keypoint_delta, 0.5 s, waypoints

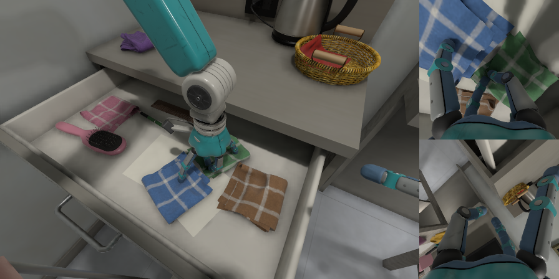R 251 174 83, 24 61 75, 18 -79 58, 16, tips 0 -15 123, 96 0 109, 0 15 123, -96 0 108. L 0 395 269, 0 100 -1, -54 1 84, 0, tips 0 6 123, 76 0 122, 0 -7 124, -75 0 122. Base. Head 31 49. Camera 411, 0 75 66, 100 0 0

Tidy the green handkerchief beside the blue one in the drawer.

R500499500501498502499506497t500500500i501500499m500500499r500500500 L500502500503500500503500500t500491495i500500500m500514492r500500500 B500500500 E499499
